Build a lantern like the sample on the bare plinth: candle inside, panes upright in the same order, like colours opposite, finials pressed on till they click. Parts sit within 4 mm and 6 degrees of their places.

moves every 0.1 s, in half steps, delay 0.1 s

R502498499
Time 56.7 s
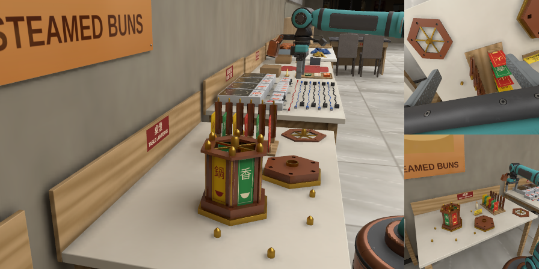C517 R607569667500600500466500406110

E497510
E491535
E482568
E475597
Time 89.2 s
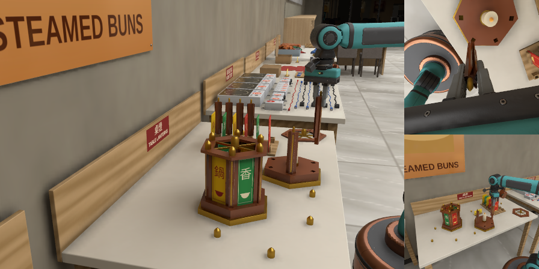C517 R606584590500600501418499558017

R476526431497522500500
R484530460
R493522484
R497510494
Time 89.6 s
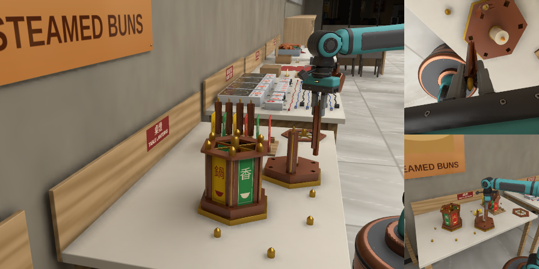C517 R601588575500600500430500572017

hold
hold
hold
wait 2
R503498503
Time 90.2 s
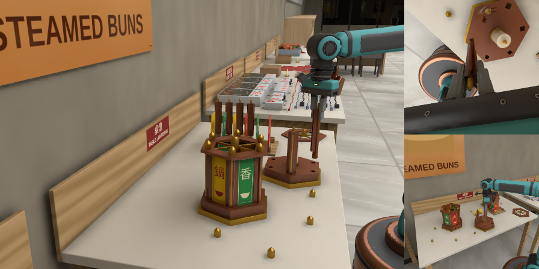C517 R601590575500600500430500572017

hold
hold
hold
R501510501
R501524501
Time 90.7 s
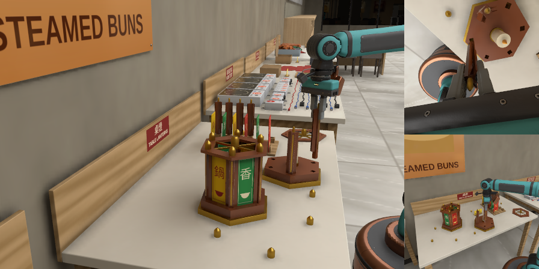C517 R601590575500600500430500572017

R501538501
R501544501
R503542500
R503536500
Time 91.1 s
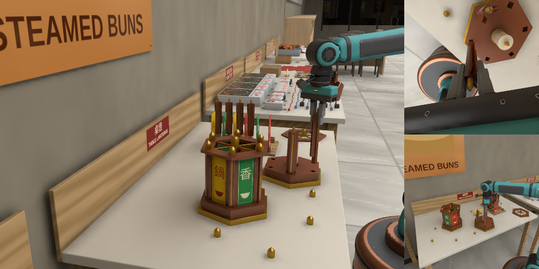C517 R600596575500600500430500572017

R503528500
R501522501
R501516501
R503514500
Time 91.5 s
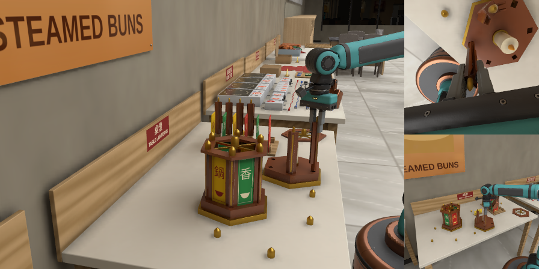C517 R600601575500600500430500572017

R503510500
hold
hold
hold
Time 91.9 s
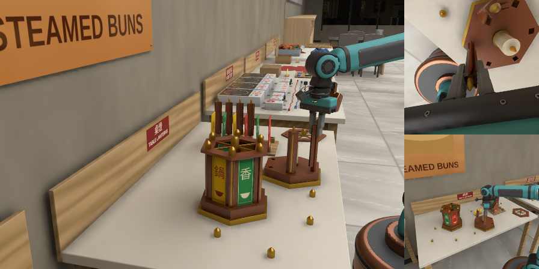C517 R600604575500600500430500572017

R503508500
R503520500
R503526500
R503522500
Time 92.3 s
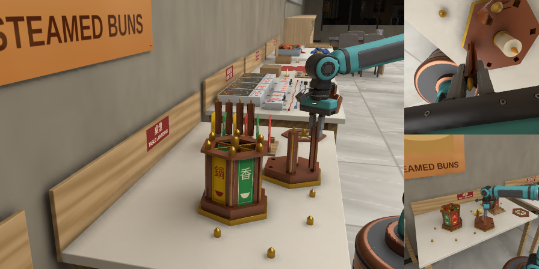C517 R600606575500600500430500572017

R503512500
R503504500500500500513
hold
hold
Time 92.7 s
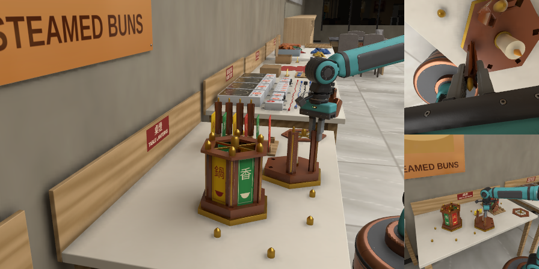C517 R601609575500600500430500572027

hold
R501494501
R501472501
R501446501
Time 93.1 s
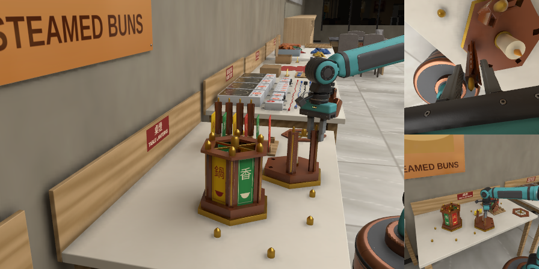C517 R600609575500600500430500572030

R503420500
R500412506500498500500
R492424528500494500500
R481444557500486500508
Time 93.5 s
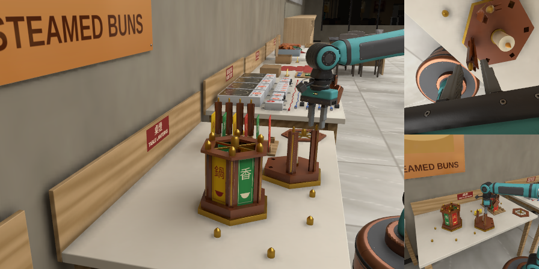C517 R600596576500600500430500571030

R469462591500466500500
R459472617500444500500
R453476636500428500500
R451480645500420500500
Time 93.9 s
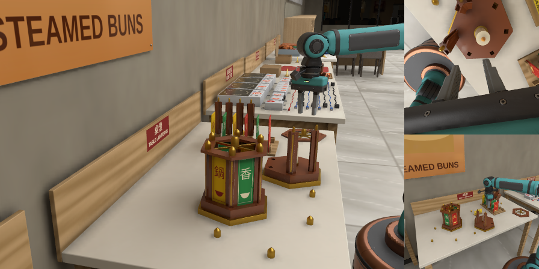C517 R594589592500600500415500553038

R451482648501416502500
R450484649503416501500
R450486649502416501500
R450488649502416500500
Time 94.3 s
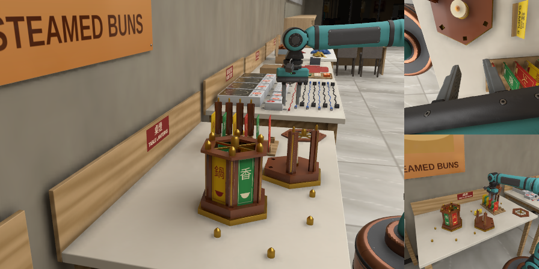C517 R585586617500600499400500506038

R449490648502416500500
R450490649502416502500
R450492650501416502500
R450494650502414501500
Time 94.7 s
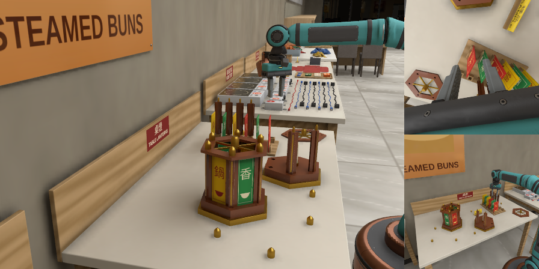C517 R577585640501600499407500462038

R448498648502414501500
R448502646502416501500
R451508640501422501500
R456516629501430502500
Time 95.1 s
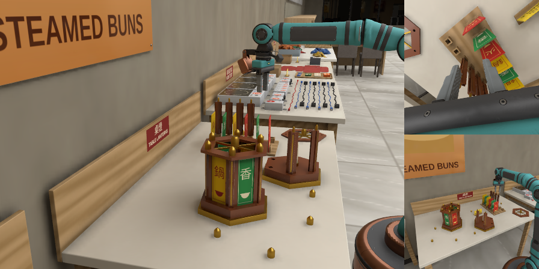C517 R567584669500600499443500418038

R466526605500446500500
R473536579502464499500
R483542547502480499500
R492540521
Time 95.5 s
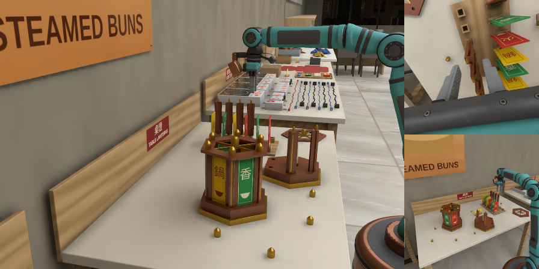C517 R560590687501600499471500404038

R499526504
hold
hold
hold
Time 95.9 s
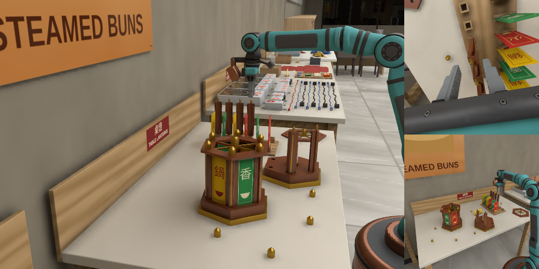C517 R560594689500600500473500404038

hold
hold
R501498498
R501498496
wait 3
R501512498
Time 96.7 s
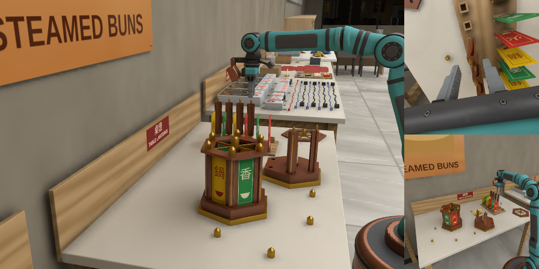C517 R560594688500600500473500404038

R501528498
R501546498
R502556499
R502558499
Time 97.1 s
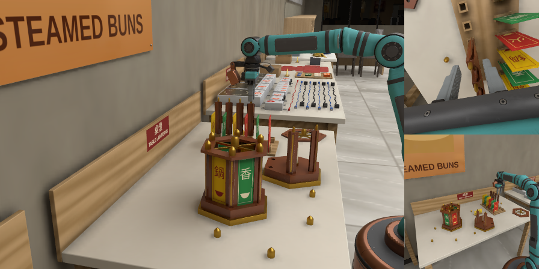C517 R560600688501600500473500404038

R502552499
R501540498
R501528498
R501516498
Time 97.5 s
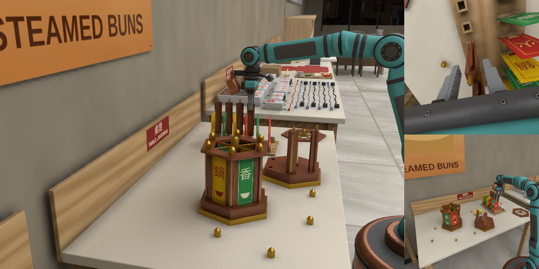C517 R560609688501600500473500404038

hold
hold
hold
R501496498501502502462
hold
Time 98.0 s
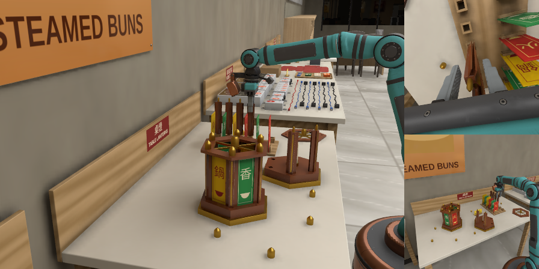C517 R560611688501600500473500404038

hold
R502498499500500500500
hold
hold
hold
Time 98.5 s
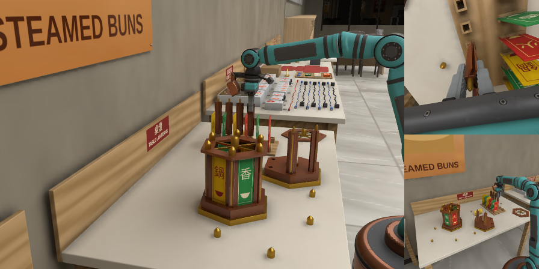C517 R560611688500600500473500404017

R501472498
R501444498
R501412498
R503398497
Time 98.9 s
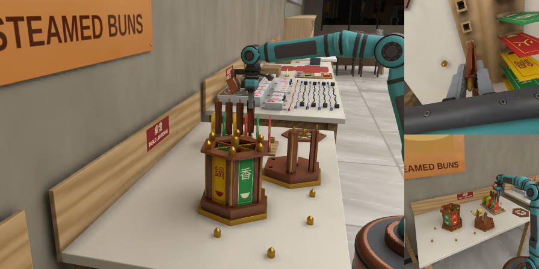C517 R560605688500600500473500404017

R513400494
R530412487500504500500
R562432470500512500500
R591446453500522500500
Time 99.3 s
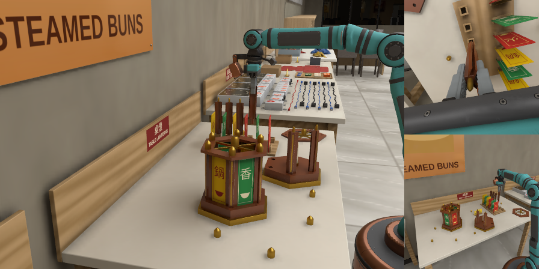C517 R562589687500600500471500404017

R614458435500532500500
R623466421500538500500
R622476409499542498500
R619482398499544498500
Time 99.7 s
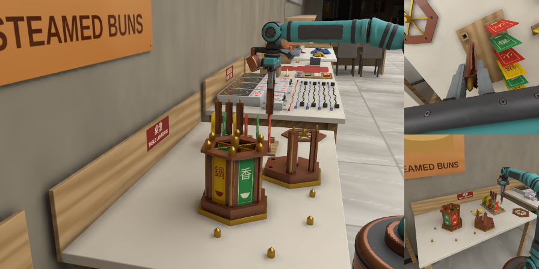C517 R582582676499600500453500411017

R608486386499544498500
R597488375500542500500
R582488367500542500500
R569492360500542500500
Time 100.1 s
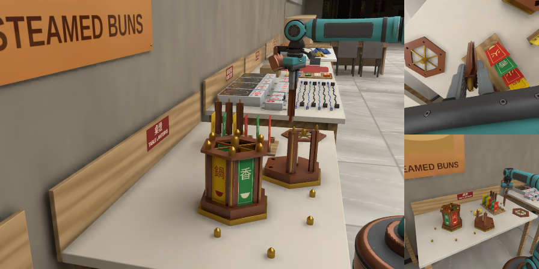C517 R600580656500600500432500427017

R551494353499544499500
R538498347498542499500
R521502345497542500500
R509506345499542502500
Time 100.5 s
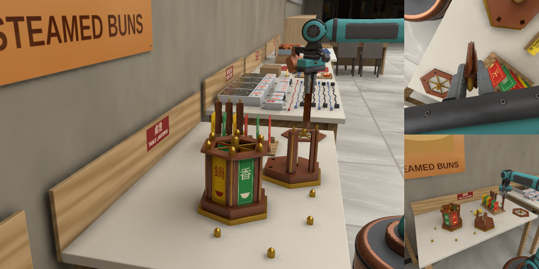C517 R609580630500600501415501447017

R497512350497542501500
R489518361498538499500
R484526383498528499500
R483534409498518499500
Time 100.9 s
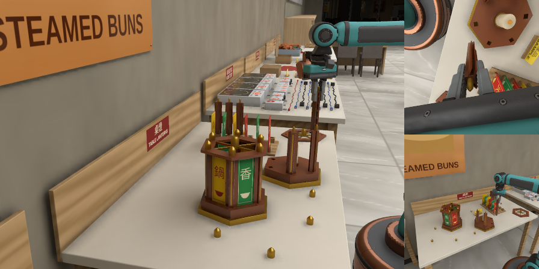C517 R609583605500600501405501469017

R488536442498510501500
R492536469
R497524489
hold
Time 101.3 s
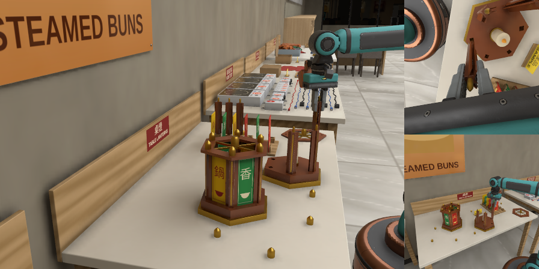C517 R607588595500600500403500475017

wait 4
R502498500
hold
hold
R502512500500502500500
R501524502
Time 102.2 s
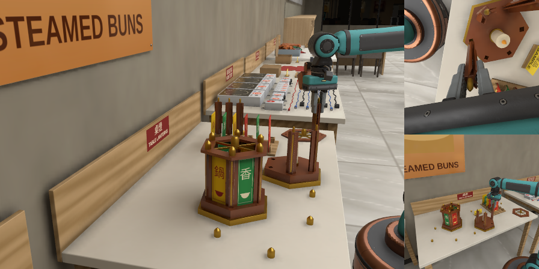C517 R606590595500600500403500475017

R501538502
R502544500
R502542500
R502536500
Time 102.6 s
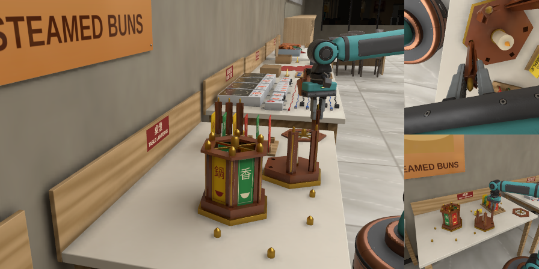C517 R606597595500600500403500476017

R502528500
R502522500
R502518499
R502514499
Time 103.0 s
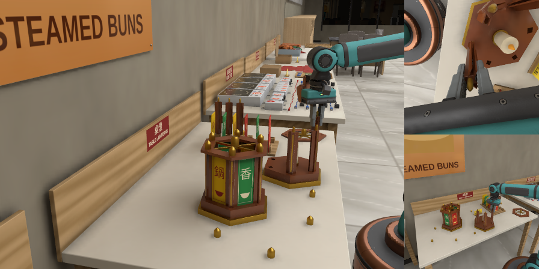C517 R606602595500600500403500476017

R502510500
hold
hold
hold
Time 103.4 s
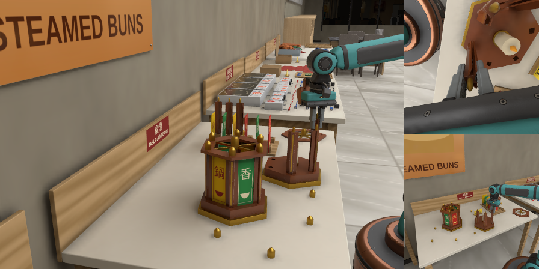C517 R606604595500600500403500476017

hold
R502508499
R502520499
R502526499
R502522500
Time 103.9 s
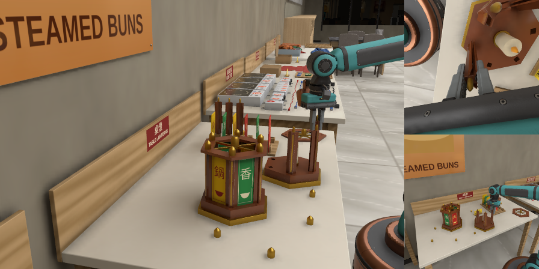C517 R606607595500600500403500476017

R502512500
R502504500500502500513
hold
hold
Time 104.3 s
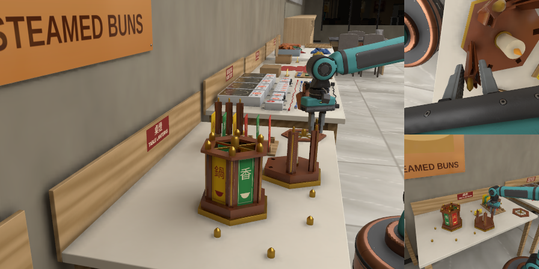C517 R606609595500600500403500477030

hold
R502494500
R502472500
R502444500
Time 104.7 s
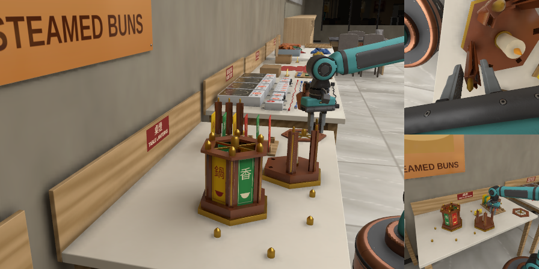C517 R606609595500600500403500477030

R502420500
R501412504500498500500
R488426526500496500500
R471446551500490500508
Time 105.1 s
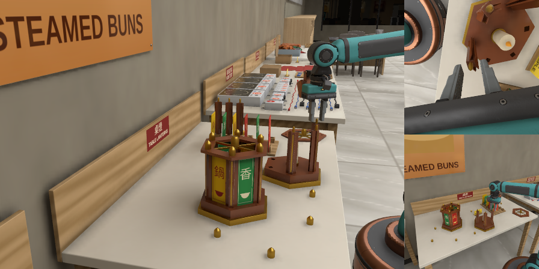C517 R606596596500600500403500477030

R448466584500480500500
R434476609500468500500
R424482630500458500500
R419486639502454501500
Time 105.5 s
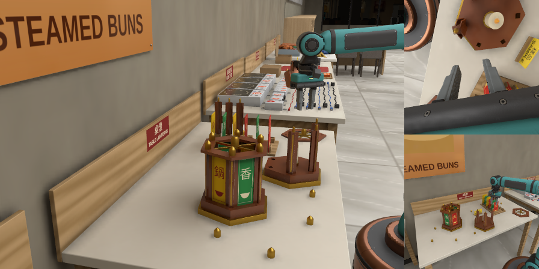C517 R599590608500600499406500467038

R417490641502452501500
R417492642502452501500
R417492642502452501500
R417494642502452501500
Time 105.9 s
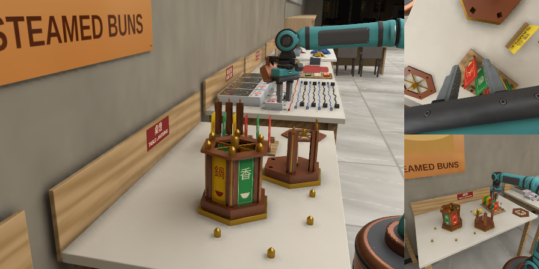C517 R584588632500600499419500441038

R417496642502450501500
R416498641501450501500
R416498641501452502500
R417500640503452500500
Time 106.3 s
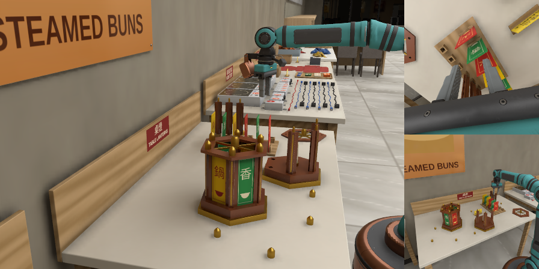C517 R569587657500600499440499420038

R422504633503454501500
R427508622502460499500
R439512602500470500500
R452518581500480500500
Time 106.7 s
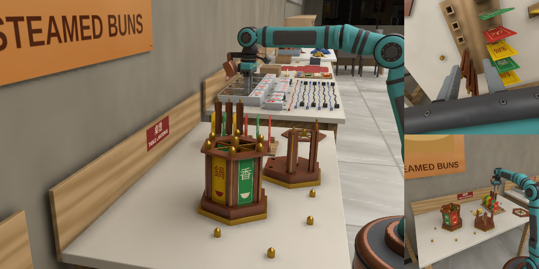C517 R555588680500600500464500407038

R470526550501488502500
R487530525
R498522507
R500512500
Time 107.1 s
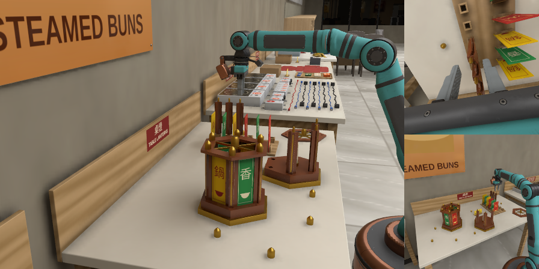C517 R548593692500600499473500404038

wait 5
R501496498
hold
hold
R501510496
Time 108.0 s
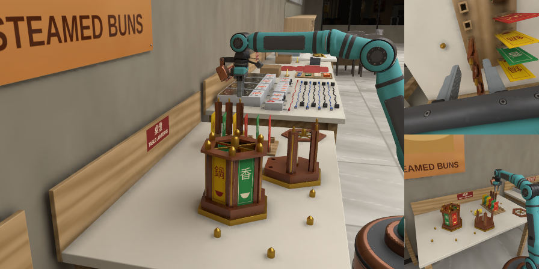C517 R548594692500600500473500404038

R501528496
R501546496
R499556498500502500500
R501558498
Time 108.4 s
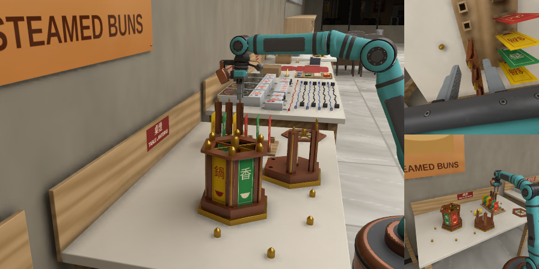C517 R548599691500600500473500404038

R501552498
R501540498
R502528499
R502516499
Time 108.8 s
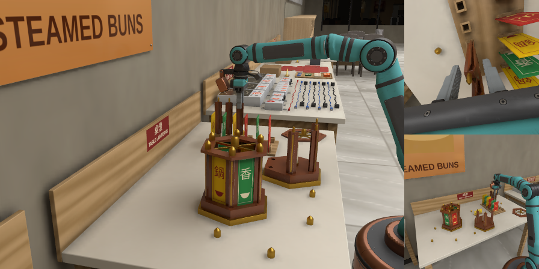C517 R547608691500600500473500404038

hold
hold
hold
R501496498500500500462
hold
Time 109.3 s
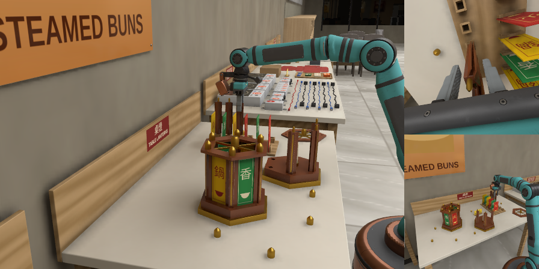C517 R548611691500600500473500404038

hold
hold
hold
hold
hold
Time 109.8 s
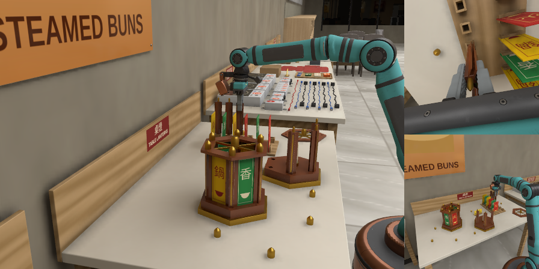C517 R548611691500600500473500404017

hold
R500472500
R500444500
R501406498
R501380498500498500500
R502358493500488500500
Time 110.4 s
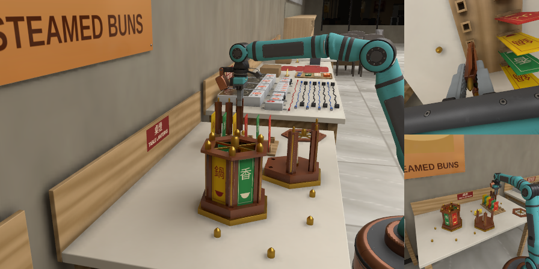C517 R547605692500600500473500404017

R503348489500476500500
R506346476500458500500
R510350461500442500500
R513366439500434500500
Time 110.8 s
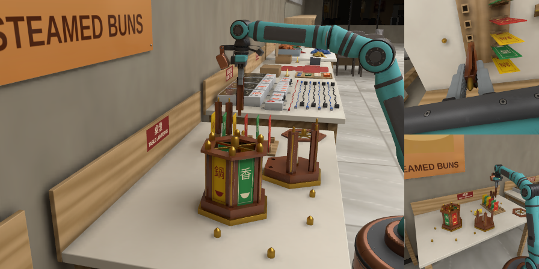C517 R547581690500600500481500402017

R515386419500434500500
R519416395500434500500
R522442378500434500500
R525474362500432500500
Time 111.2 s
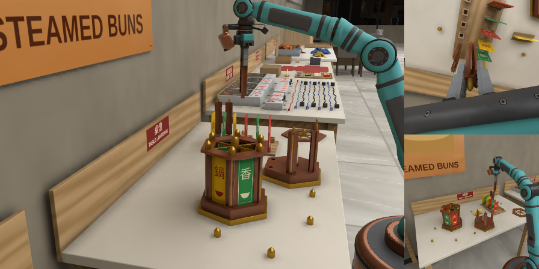C517 R550557677500600500525500403017

R528496353500430500500
R529520350500428500500
R529536350498426499500
R527548352498426499500
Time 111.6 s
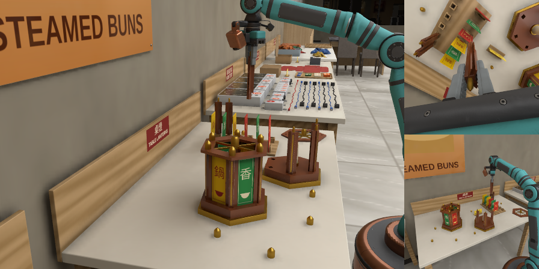C517 R554555656500600501558501419017

R525556354497426500500
R527560357498428501500
R528560358498428501500
R528562358498426501500
